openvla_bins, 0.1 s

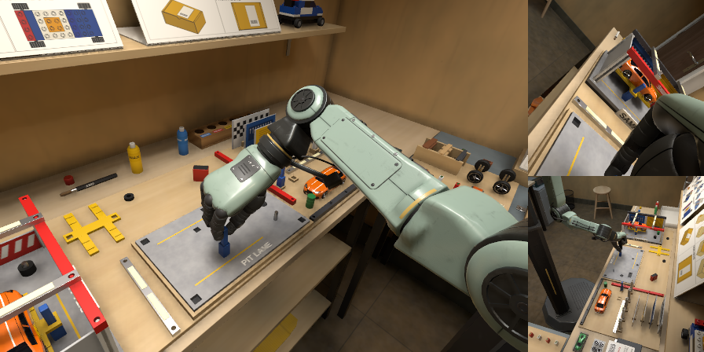R -74 100 543, -31 69 65, -76 24 -61, 0, tips 19 42 148, 22 66 150, 8 53 76, -14 51 67. Base. Camera 1292, 8 -82 -57

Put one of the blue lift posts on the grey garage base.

128 129 129 128 128 128 0 128 128 128 128 128 128 128 128 128 128 128 128 128 128 128
